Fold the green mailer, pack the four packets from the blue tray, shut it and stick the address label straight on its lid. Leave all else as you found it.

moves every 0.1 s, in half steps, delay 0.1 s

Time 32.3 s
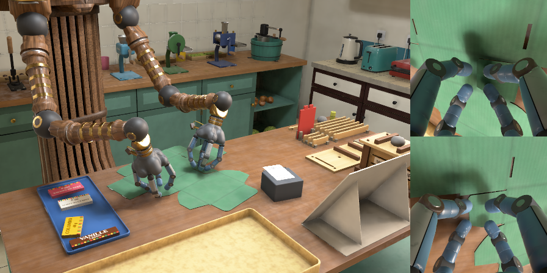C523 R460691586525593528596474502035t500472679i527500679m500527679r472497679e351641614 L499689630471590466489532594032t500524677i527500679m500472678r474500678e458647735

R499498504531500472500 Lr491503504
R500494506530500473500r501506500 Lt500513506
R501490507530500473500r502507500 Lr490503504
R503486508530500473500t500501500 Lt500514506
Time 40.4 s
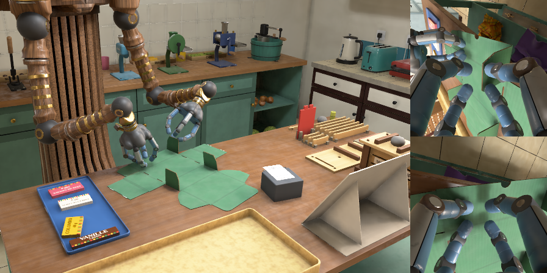C523 R438691644524593527597474503033t500475677i527500679m500527679r474499678e332667659 L467676679447560440475556579035t500527679i527500679m500472678r472500679e434665791

Rr482496507 L466524455517500483500e527492490
Rr481496507 L472532463521500482500
L476536470523500480500
R487506490501502499500 L482536476523500477500
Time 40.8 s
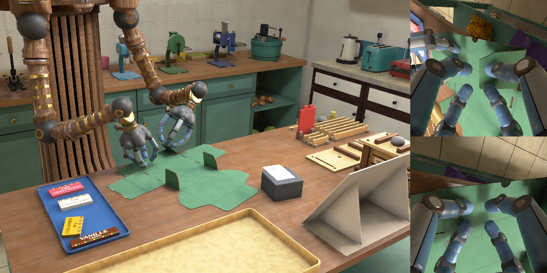C523 R438691644524593527597474503033t500475677i527500679m500527679r474499678e332667659 L461682670454573449481548586035t500528678i527500679m500472678r473499678e440663788

R473484473499502501500t500477508r480497507 L487532482523498477500t500500501
R459476459497502503500 L492524489518498482500
R455484455496500504500t500490502r492499502e487496484 L492518494511500489500
R453492456493500507500t500508498r510503497e476492465 L494520497507500490500t500503502r498501501
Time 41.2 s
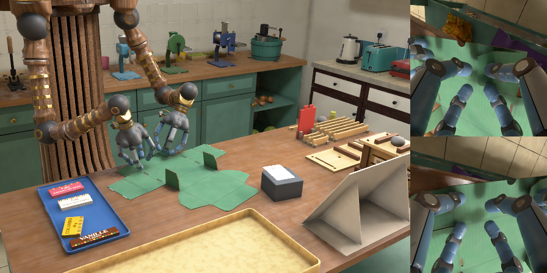C523 R432687638523594525597476503055t500453685i527500679m500527679r456496685e331667658 L458689666467587464487534593032t500524677i527500679m500472678r474499678e448661784

R449498449493500507500t500517495r516503495e463490452 L497520497t500505502
R445504439494500506500t500517495r514503495e453488453 Lt500507504r497503502
R451512442t500510496r508501497e455488460 Lt500509504r496504502
R462520459e459490470 Lt500510505r495505503
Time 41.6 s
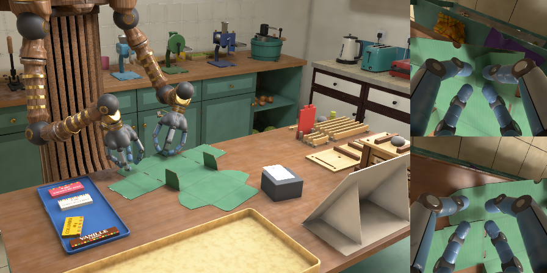C523 R423687628519596521598480504040t500468681i527500679m500527679r469499680e324666651 L458690666471589466488532594030t500522676i527500679m500472678r475497677e449660784

R479524479e470492479 Lt500511505r494505503
R496520496e482494484 Lt500512505r494506503
R503514506e492494486 Lt500513506r493506504
R506508509e493494484 L497518497499500501500t500513506
